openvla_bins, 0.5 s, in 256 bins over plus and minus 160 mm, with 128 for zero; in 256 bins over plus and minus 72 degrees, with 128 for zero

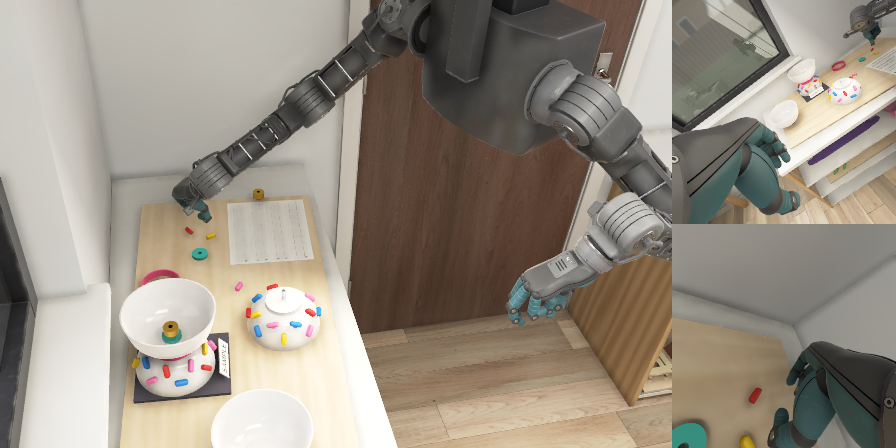R -347 -24 1784, 9 60 80, -77 -46 44, 21, tips 16 22 106, 17 72 107, 6 44 75, -10 40 66. L 334 150 1221, -5 77 63, 98 -10 19, 40, tips 15 -19 125, 23 -74 125, 6 -74 125, -10 -40 66. Base. Camera 1183, 4 -78 -63

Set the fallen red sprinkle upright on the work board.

130 143 140 107 127 147 54 128 128 128 128 128 128 128 128 128 128 128 128 128 128 128 128 128 128 106 128 128 128 128 128 128 128 128 128 128 128 128 128 128 128
